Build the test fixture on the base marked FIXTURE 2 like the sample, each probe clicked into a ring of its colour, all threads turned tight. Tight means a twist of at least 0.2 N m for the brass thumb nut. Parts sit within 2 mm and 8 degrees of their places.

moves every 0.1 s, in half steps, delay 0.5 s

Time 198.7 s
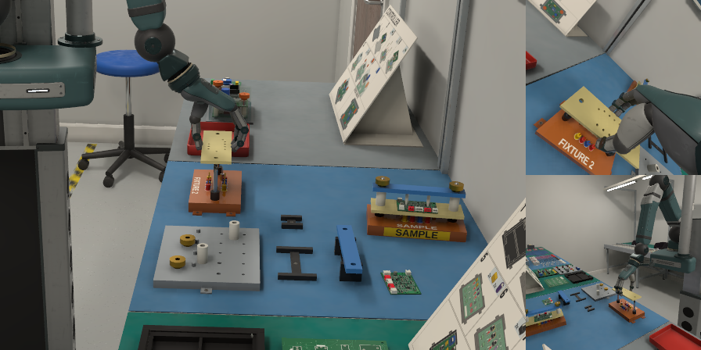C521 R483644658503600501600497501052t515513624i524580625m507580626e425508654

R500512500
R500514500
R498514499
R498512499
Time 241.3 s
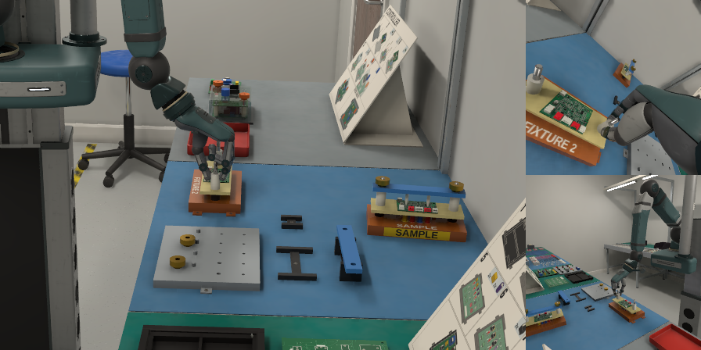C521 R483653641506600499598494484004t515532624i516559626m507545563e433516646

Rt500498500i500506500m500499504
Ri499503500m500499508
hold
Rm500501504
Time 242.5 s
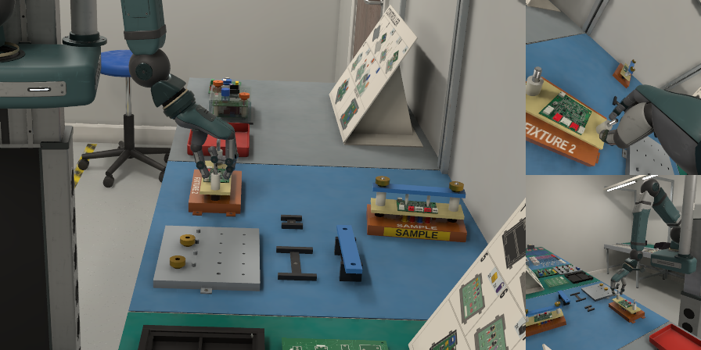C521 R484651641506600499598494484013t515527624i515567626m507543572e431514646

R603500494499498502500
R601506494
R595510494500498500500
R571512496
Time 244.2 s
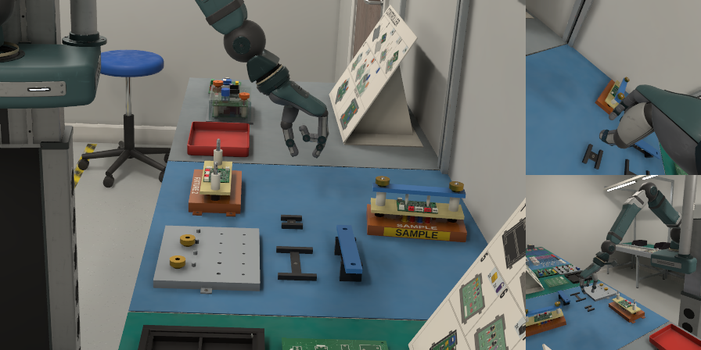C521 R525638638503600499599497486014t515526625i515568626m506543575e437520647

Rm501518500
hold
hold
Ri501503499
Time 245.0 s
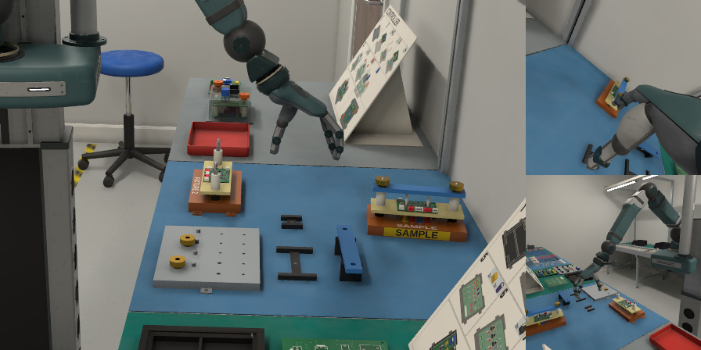C521 R525638638503600499599497486096t516488623i523603625m506606625e437520647

B526500505
B536500507
B545500510
B553501512
B560501513
B564501512
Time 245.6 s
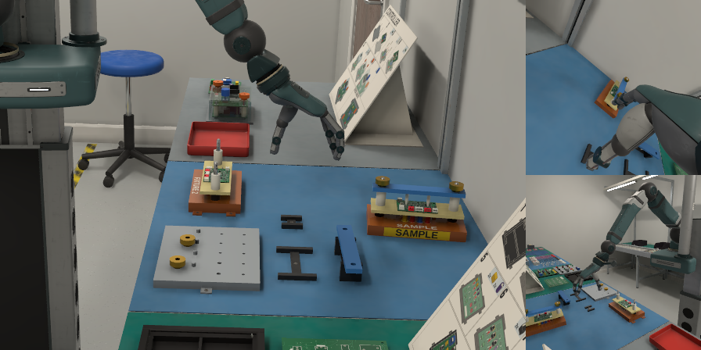C521 R526638636503600499599497487096t516488623i524604625m506606625e438520642

B565501512
B564501513
R499500502 B562501512
B557501511
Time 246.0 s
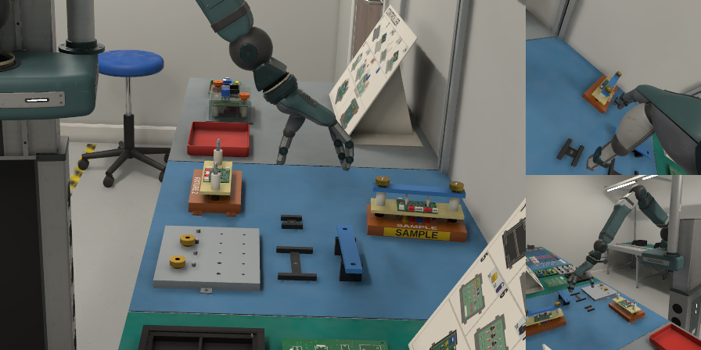C521 R529638622503600499599497489096t516488623i524604625m506606625e441520628

B550500510
B542500508
B532500507
B521500505
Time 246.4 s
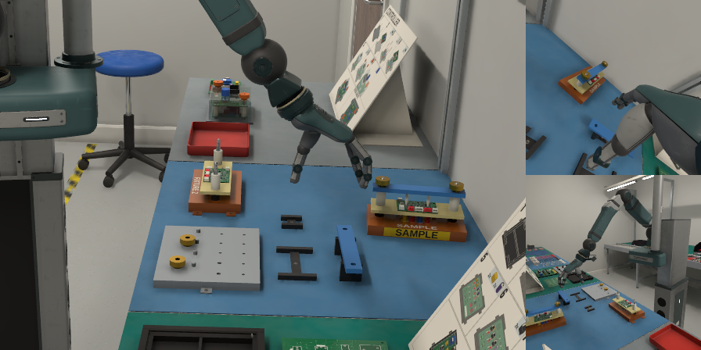C521 R535638598503600500600497494096t516488623i524604625m506606625e448520597

B510500502
hold
hold
hold
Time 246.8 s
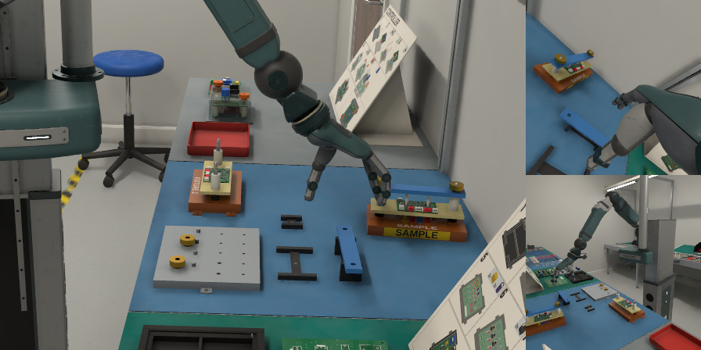C521 R540638582503600500600497497096t516488623i524604625m506606625e452520580

hold
hold
R500518506t499504501i500498500m500497500
R503538511500498500500t499518502i500488500m500488500
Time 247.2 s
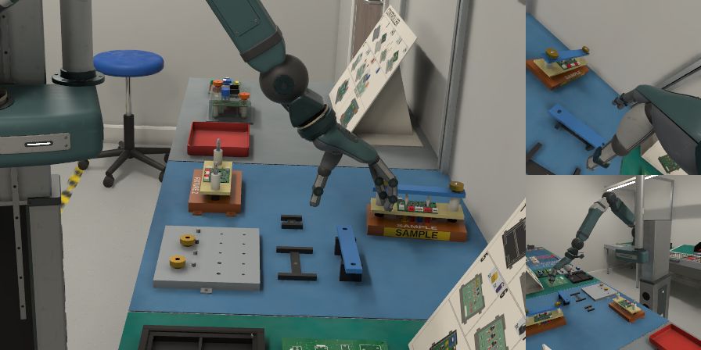C521 R541638579503600500600497497096t516488623i524604625m506606625e453520578

R506552516500496500500m500488500
R506558516t500514501m500488500
R505548514501498498500t500511500i500491499m500488500
R502530509t500512500i500487500m500488500
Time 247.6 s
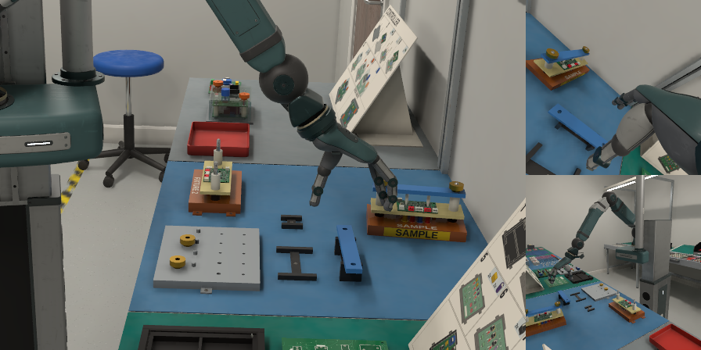C521 R541638579503600500600497497096t516488623i524604625m506606625e453520578

R501514504t500512500i500487500m500488500
Rt500509500i500489500m500488500
Rt501501500i500499500m500499500
Rt500501500i500496500m500496500
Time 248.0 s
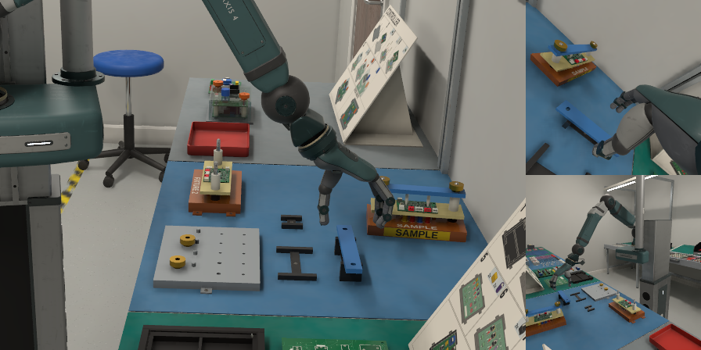C521 R542649582503600500600497499072t515505625i524592625m506593625e458527579

Rt500502499i500499500m500498500
Rt500507499i500496500m500495499
R498502499t500501500i500499500m500499500
R498514501i500499500m500499500
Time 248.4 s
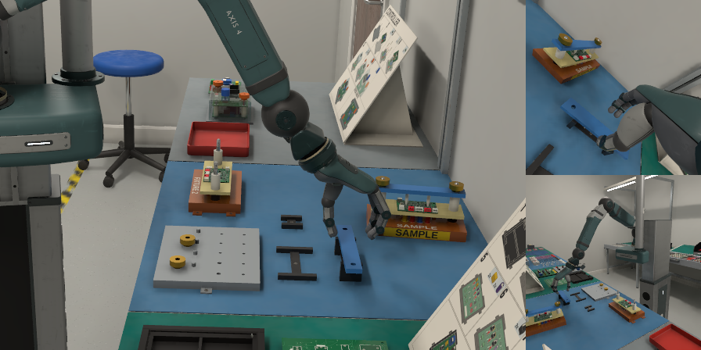C521 R543653583504600500600496500042t515519625i524576625m506576625e460530579

R497530503499498502500t500498500
R499536504
R499530502
R498516501
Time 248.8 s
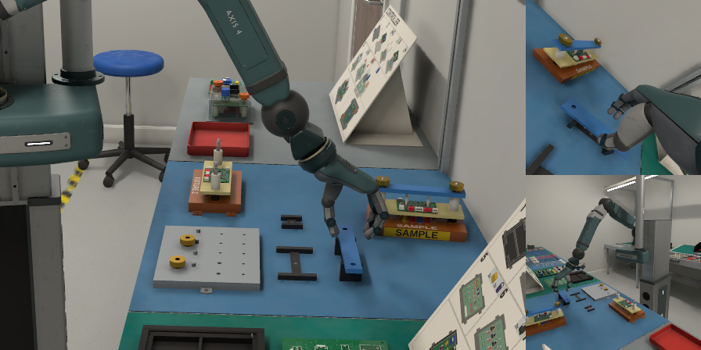C521 R543653583504600500600496500037t515522624i524574625m506574625e460530579

R498504499
hold
R500500500
Rt500503500i500497500m500497500
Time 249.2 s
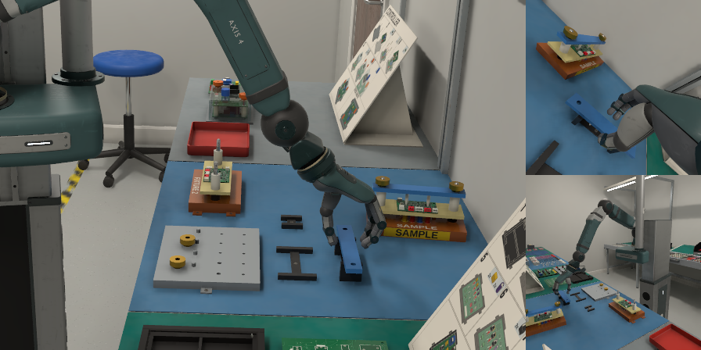C521 R542659584503600500600497500038t515520624i524573625m506574625e462534580

Rt500504500i500496500m500495500
Rt500504500i500496500
Rt500504500i500496500m500495500
Rt500503500i500496500m500495500
Rt500503500i500496500m500495500
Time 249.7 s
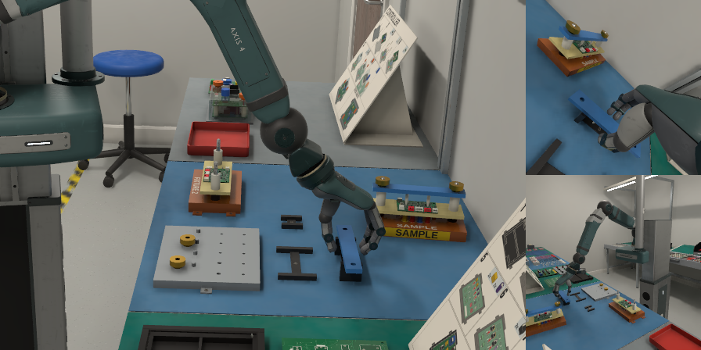C521 R542661584503600500600497500038t515520624i524573625m506574625e463535580

Rt500503500i500496500m500495500
Rt500499500i500495500m501500500
Ri500498500m500501500
Rt501509498i500497499m500496498
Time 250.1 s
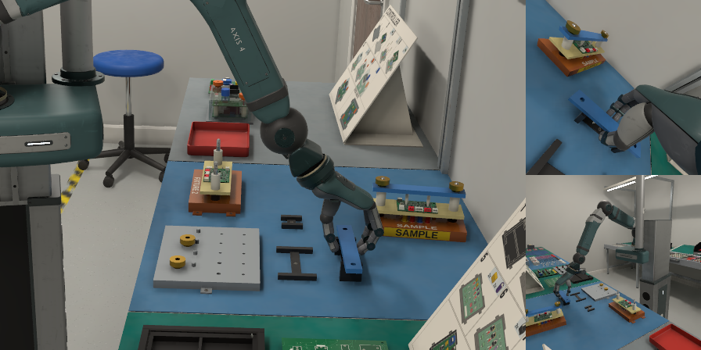C521 R542661584503600500600497500027t515525624i524568625m506568625e463535580

Rt502521494i499493497m499490496
Rt503530490i498488496m499486495
R500498500i498487496m499487495
R500484500
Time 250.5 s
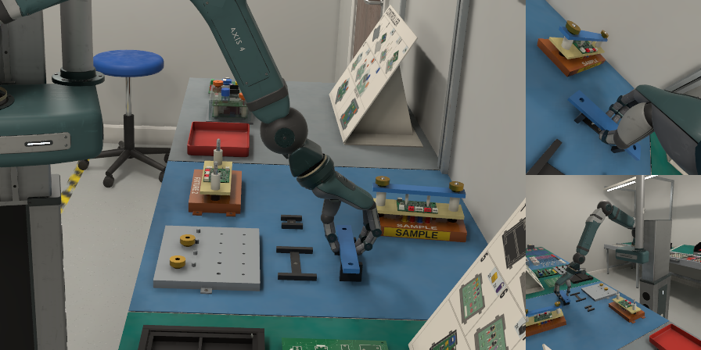C521 R542661584503600500600497500024t515526624i524564626m506564626e463535580

R500466500t502526490m499486494
R500454500
R498452499
R479454501
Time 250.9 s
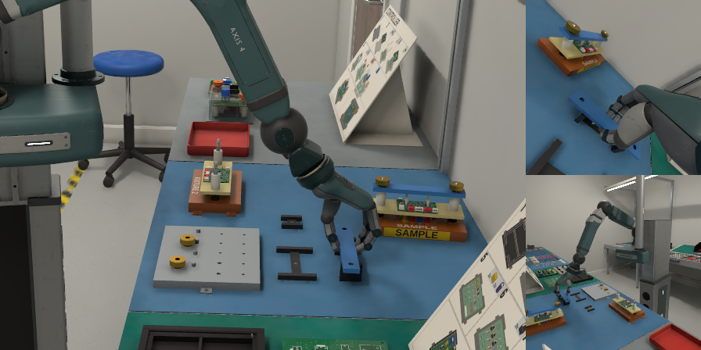C521 R542661584503600500600497500020t516528624i524564625m506563625e463535580

R456458503
R430460506500498500500
R411462507
R403464507500498500500
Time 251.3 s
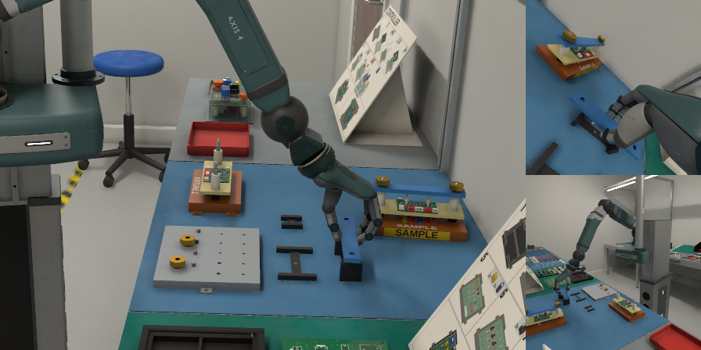C521 R542655584503600500600497500020t516529624i524564625m505564625e461531580

R400466509
R400468509499498502500
R403472507499498502500
R424482507499498502500
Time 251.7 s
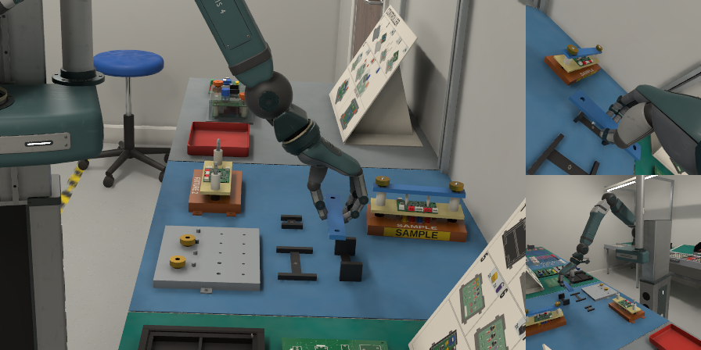C521 R533645584503600500600497501020t516529624i524564625m505564625e453521580

R447492505
R472498503
hold
R498500501
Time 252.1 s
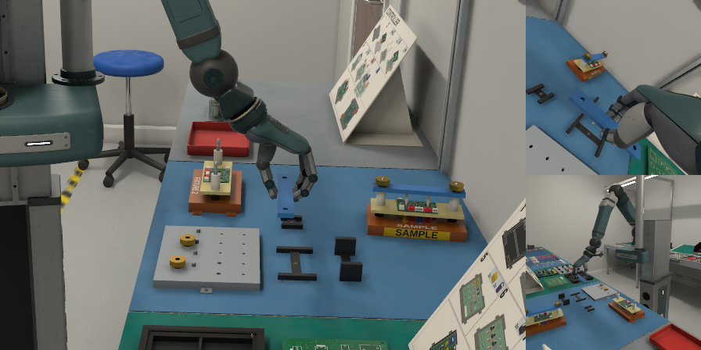C521 R512638586504600500600496503020t516529624i524564625m505563625e440508581

Rt501526491i498486495m500486494
hold
B496500500
R500498500500500500500 B486500500
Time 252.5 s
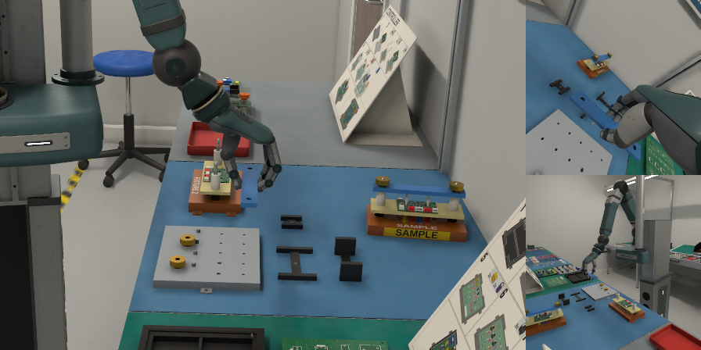C521 R499635587504600500600496504020t516529624i524564625m505563625e432503581

B473500500
B462500500
B453500500
B446500499
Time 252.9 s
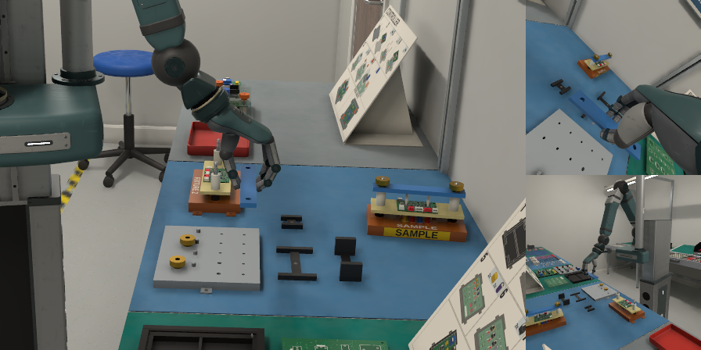C521 R499635587503600500600497504020t515528624i524564625m506563625e432503582

B440500499
R499500502 B436500499
B435500500
B437500500
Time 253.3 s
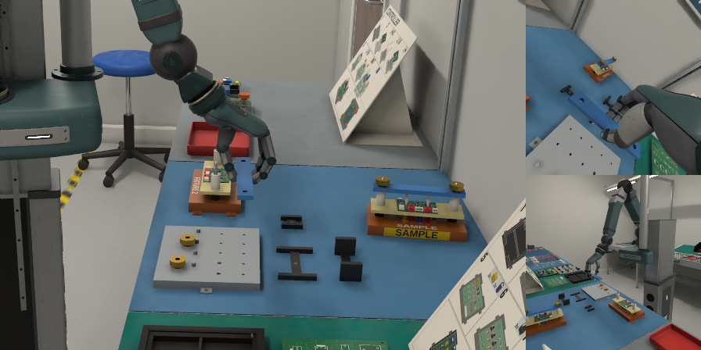C521 R497635598503600500600497504020t515528624i524563625m506563625e430503592

B442500500
B449500500
B457500500
B467500499
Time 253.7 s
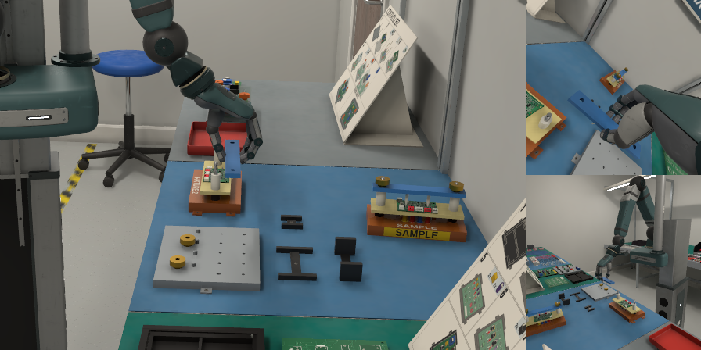C521 R490635626503600500600497504020t515528624i524563625m506563625e423503624

B478500499
B490500500
hold
hold
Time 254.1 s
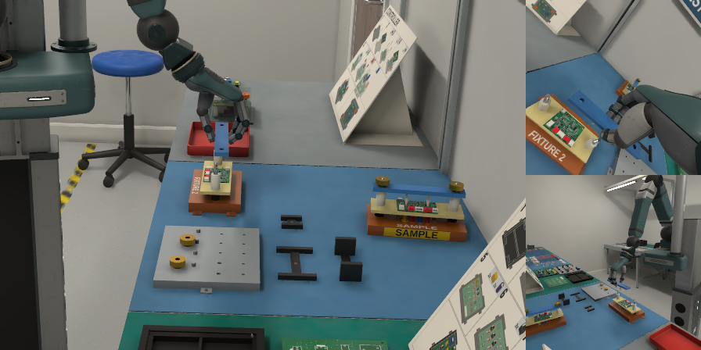C521 R485635648503600500600497504020t515528624i524563625m506563625e419503642

R500520500501500498500 B500500500
R501538504499498498500
R503540505499498498500
R501532502
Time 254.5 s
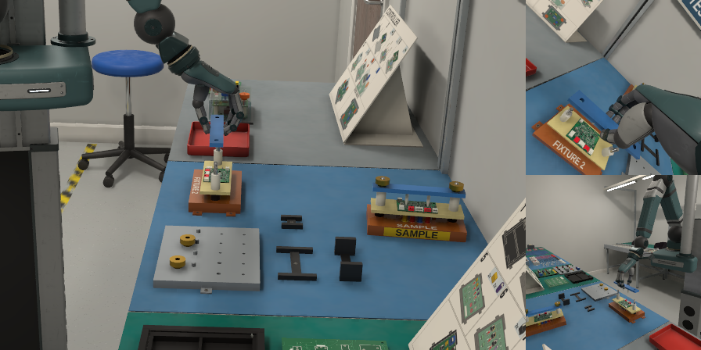C521 R483635658503600500600497503020t515528624i524563625m506563625e416503652

R498518499501500498500
hold
hold
hold
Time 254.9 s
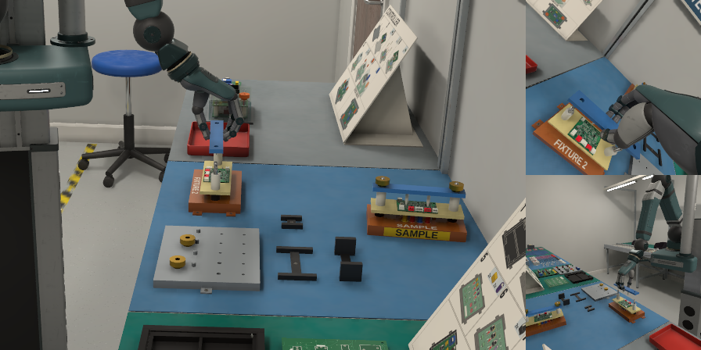C521 R483640658504600500600496504020t515528624i524563625m506563625e422507652

R501500502503504503500
R501500502507508506500
R499504502505506503500
R500508500
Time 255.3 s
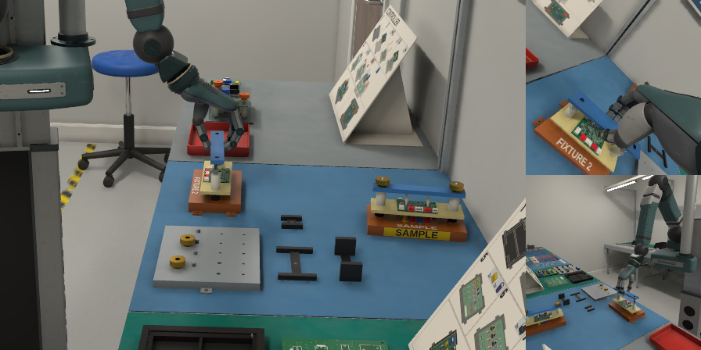C521 R483644658505600500600495504020t515528624i524563625m506563625e425509652

R498512499
R500514500
R500514500
R498514499
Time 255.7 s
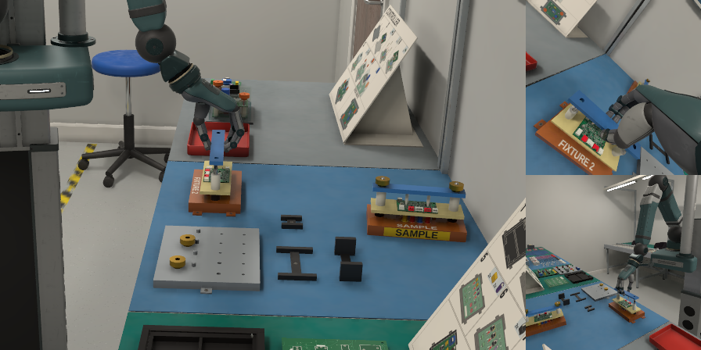C521 R484644659503600503600497501020t515528624i524563625m506563625e425509652

R498512499
R500512500
R500512500
R500510500
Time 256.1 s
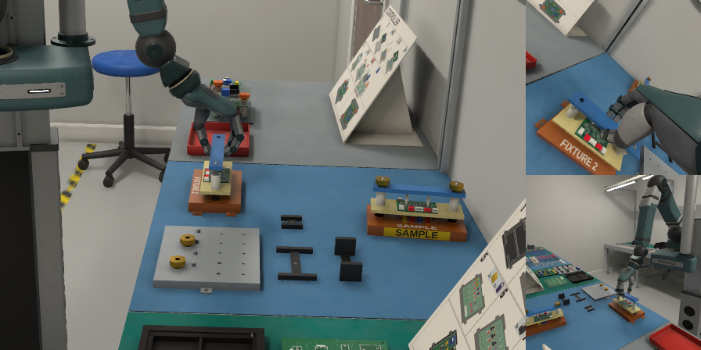C521 R484647659503600503600497500020t515528624i524563625m506563625e427511652

hold
hold
R500500500
hold
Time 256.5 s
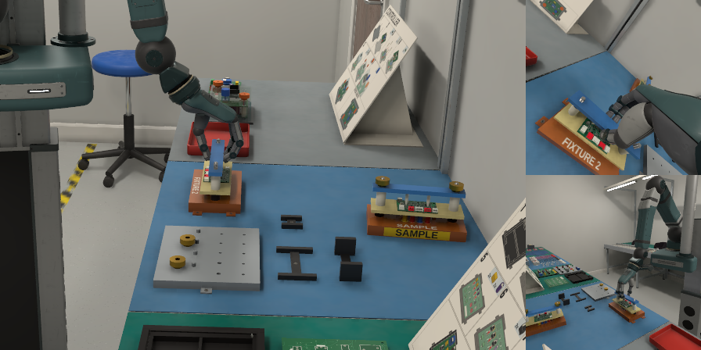C521 R483650659503600503600497500020t515528624i524563625m506563625e429513652

Rt502520494i498490497m500489496
Rt501507498i499497499m500496499
Rt500499500i500501500m500501500
Rt500497500i501503500m500503500
Rt500496500i500505500m500505500
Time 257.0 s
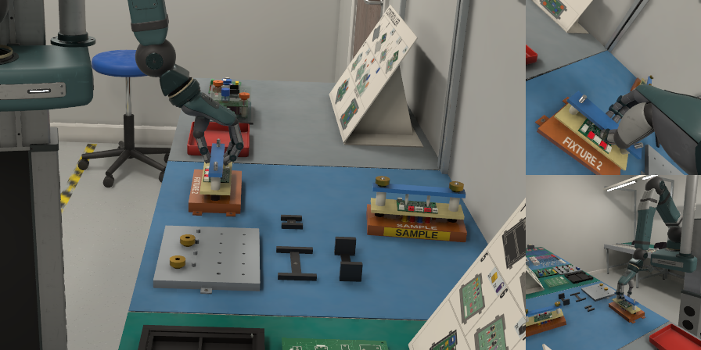C521 R484651659503600503600497500020t515528624i524563625m506563625e431514652

Rt500493500i500508500m500509500
Rt500495500i500506500m500507500
Rm500504500
R500496500t501500500
R500482500
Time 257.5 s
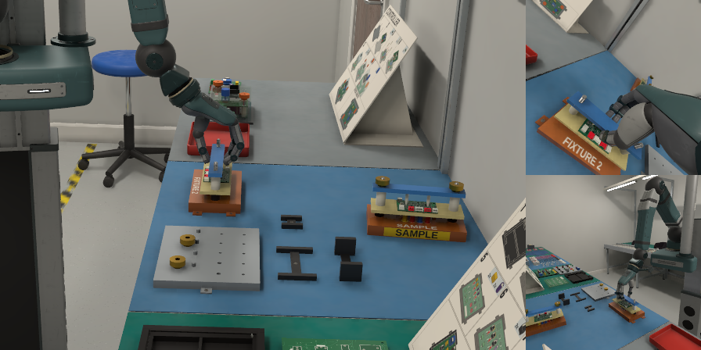C521 R484651659503600503600497500025t515525624i524566625m506566625e431514652

R498468499
R498466499
R498472499
R500484500
